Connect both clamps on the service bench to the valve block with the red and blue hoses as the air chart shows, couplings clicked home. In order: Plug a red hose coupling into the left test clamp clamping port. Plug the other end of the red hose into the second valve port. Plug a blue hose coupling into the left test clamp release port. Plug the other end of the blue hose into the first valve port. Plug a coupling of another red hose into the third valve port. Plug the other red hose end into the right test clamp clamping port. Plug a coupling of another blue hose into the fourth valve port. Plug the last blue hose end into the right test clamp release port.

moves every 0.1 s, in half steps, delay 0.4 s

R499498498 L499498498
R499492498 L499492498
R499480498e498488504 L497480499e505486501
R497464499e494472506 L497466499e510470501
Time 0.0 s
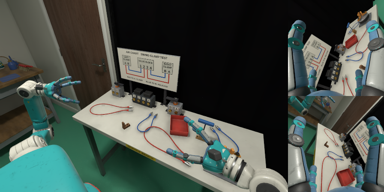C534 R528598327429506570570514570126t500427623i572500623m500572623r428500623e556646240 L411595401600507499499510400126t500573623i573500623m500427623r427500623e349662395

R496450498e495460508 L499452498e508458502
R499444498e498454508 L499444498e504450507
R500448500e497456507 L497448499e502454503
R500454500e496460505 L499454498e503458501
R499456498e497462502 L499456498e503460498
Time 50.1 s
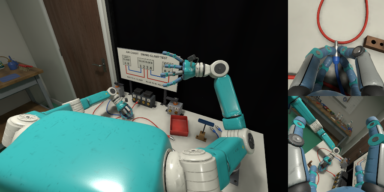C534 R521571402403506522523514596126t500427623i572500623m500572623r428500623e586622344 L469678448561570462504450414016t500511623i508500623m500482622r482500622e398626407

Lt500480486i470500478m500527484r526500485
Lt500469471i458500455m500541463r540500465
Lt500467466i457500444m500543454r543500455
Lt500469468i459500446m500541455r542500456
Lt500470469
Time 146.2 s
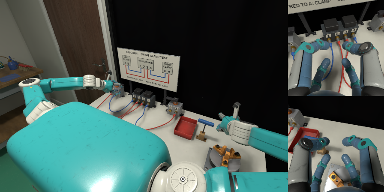C534 R593630377523555580556560443037t500475623i525500623m500525623r475500624e593569270 L452630464561555557577441476037t500525623i525500623m500475623r475500623e348598416

hold
L501498496500502500500 B500500500
L509502486500508500500t500509500i508500500m500492500r491500500
L516508475499518502500t500511500i510500500m500490500r490500500
L525516461499528502500
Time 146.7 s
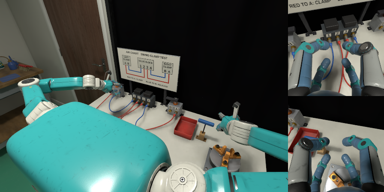C534 R592629378523555580556559443037t500475623i525500623m500525623r475500624e593569270 L451629464561555557577441475037t500525623i525500623m500475623r475500623e348598415

L534518450499536502500
L541520443497542503500
L544524438499546504500
L547522438499548504500
L546520439499548504500
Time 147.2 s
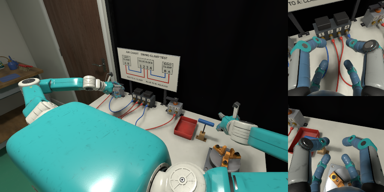C534 R592629378523555580556559443037t500475623i525500623m500525623r475500624e593569270 L455632458567556549574441466054t500534624i533500623m500467623r467500624e348598415

L546520439499548504500
L546520439499548504500
L545518441502548504500
L545516441502548504500
L546514439502548504500
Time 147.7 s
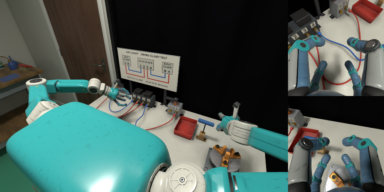C534 R592629378523555580556559443037t500475623i525500623m500525623r475500624e593569270 L469639440579560513553443437058t500536623i535500623m500465623r465500624e356602422

L546512439502550504500
L546514439502548504500
L546514439505548504500
L550514438505548504500
L553516435503548503500
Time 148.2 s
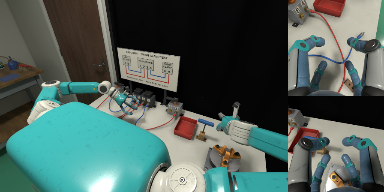C534 R592629378523555580556559443037t500475623i525500623m500525623r475500624e593569270 L482645423574564477522445419058t500536623i535500623m500465623r465500624e372611429

L555522429503548503500e604522504
L556528424506546502500e606516498
L547538438504536501500
L533548455502524501500
L516546474502512501500
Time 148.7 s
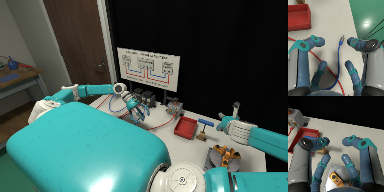C534 R592629378523555580556559443037t500475623i525500623m500525623r475500624e593569270 L496650405554567449486448416058t500536623i535500623m500465623r465500624e397618432

L506536490
L501518498
hold
hold
L502512494500502500500t500495500i496500500m500505500r505500500
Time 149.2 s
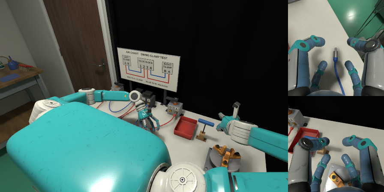C534 R592629378523555580556559443037t500475623i525500623m500525623r475500624e593569270 L505660393538569439466449421058t500536623i535500623m500465623r465500624e411623430

L505528491500504500500t500494500i495500500r506500500
L505544491500504500500t500494500i495500500m500505500
L505552494t500494500i495500500m500505500r506500500
L502548494t500494500i495500500m500505500r506500500
L500538497t500494500i495500500m500505500r506500500
